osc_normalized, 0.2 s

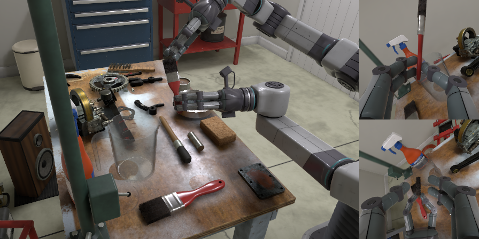R 697 -372 294, 74 22 -64, -23 -81 -54, 30, tips 0 -25 145, 12 23 147, -12 23 147. L 706 -300 193, 97 -24 0, -19 -80 -57, 4, tips 0 11 145, 12 -10 146, -12 -10 146. Camera 968 273 572, -34 -75 -56, -92 40 3

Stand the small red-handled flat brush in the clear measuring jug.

[0.052, 0.062, -0.096, 0.011, -0.004, -0.010, 0.52, 0.000, 0.000, 0.000, 0.000, 0.000, 0.000, 0.000, 0.000, 0.000, 0.000, 0.000, 0.000, 0.000, 0.000, 0.000, 1.00, 0.000, 0.000, 0.000, 0.000, 0.000, 0.000, 0.000, 0.000, 0.000]
